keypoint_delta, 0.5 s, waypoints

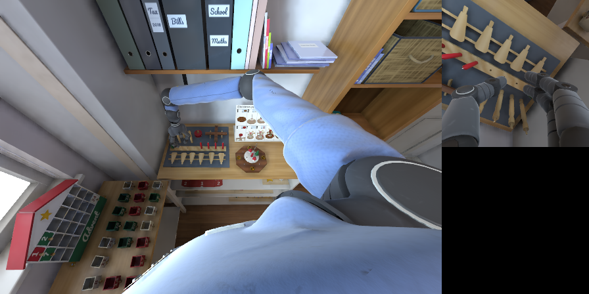R -281 814 643, -4 100 -1, -90 -4 -44, 34, tips 0 -29 177, 15 28 178, -15 27 178. Base. Head -23 53. Camera 979, 0 80 60, 100 0 0

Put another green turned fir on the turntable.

R410555549504501503488500520t500500500i500500500m500500500 B500500500 E501500
